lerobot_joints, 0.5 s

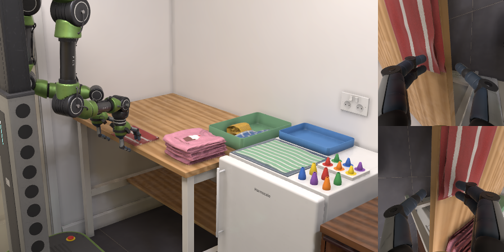R joints -21 -14 96 1 -86 7, 415 -103 10, 57 14 -81, 78 19 59, 56, tips 0 -37 145, 12 36 147, -12 36 147. L joints -25 -14 96 1 -86 12, 411 83 9, 58 -14 -81, -78 19 -59, 56, tips 0 37 146, 12 -36 146, -12 -36 146. Torso joints 746. Base. Camera -856 -2229 956, 57 75 -33, 80 -61 0
{"right_j1.pos": -21.0, "right_j2.pos": -14.1, "right_j3.pos": 96.4, "right_j4.pos": 0.6, "right_j5.pos": -86.0, "right_j6.pos": 7.1, "right_grip.pos": 44, "right_thumb_x.pos": 0.0, "right_thumb_y.pos": -37.2, "right_thumb_z.pos": 145.4, "right_index_x.pos": 11.5, "right_index_y.pos": 35.8, "right_index_z.pos": 146.7, "right_middle_x.pos": -11.5, "right_middle_y.pos": 35.8, "right_middle_z.pos": 146.9, "left_j1.pos": -25.1, "left_j2.pos": -13.5, "left_j3.pos": 95.8, "left_j4.pos": 0.8, "left_j5.pos": -85.8, "left_j6.pos": 11.5, "left_grip.pos": 44, "left_thumb_x.pos": 0.0, "left_thumb_y.pos": 37.0, "left_thumb_z.pos": 145.5, "left_index_x.pos": 11.5, "left_index_y.pos": -36.1, "left_index_z.pos": 146.3, "left_middle_x.pos": -11.5, "left_middle_y.pos": -36.2, "left_middle_z.pos": 146.5, "t1.pos": 746.1, "forward.pos": 0.0, "left.pos": 0.0, "turn_left.pos": 0.0}

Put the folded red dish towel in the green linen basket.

{"right_j1.pos": -20.9, "right_j2.pos": -13.6, "right_j3.pos": 93.8, "right_j4.pos": 0.6, "right_j5.pos": -84.0, "right_j6.pos": 7.1, "right_grip.pos": 44, "right_thumb_x.pos": 0.0, "right_thumb_y.pos": -37.5, "right_thumb_z.pos": 145.5, "right_index_x.pos": 11.5, "right_index_y.pos": 36.0, "right_index_z.pos": 146.6, "right_middle_x.pos": -11.5, "right_middle_y.pos": 36.0, "right_middle_z.pos": 146.8, "left_j1.pos": -24.9, "left_j2.pos": -13.1, "left_j3.pos": 93.4, "left_j4.pos": 0.7, "left_j5.pos": -83.9, "left_j6.pos": 10.9, "left_grip.pos": 45, "left_thumb_x.pos": 0.0, "left_thumb_y.pos": 36.8, "left_thumb_z.pos": 145.5, "left_index_x.pos": 11.5, "left_index_y.pos": -36.7, "left_index_z.pos": 146.4, "left_middle_x.pos": -11.5, "left_middle_y.pos": -37.0, "left_middle_z.pos": 146.6, "t1.pos": 746.1, "forward.pos": 0.0, "left.pos": 0.0, "turn_left.pos": 0.0}
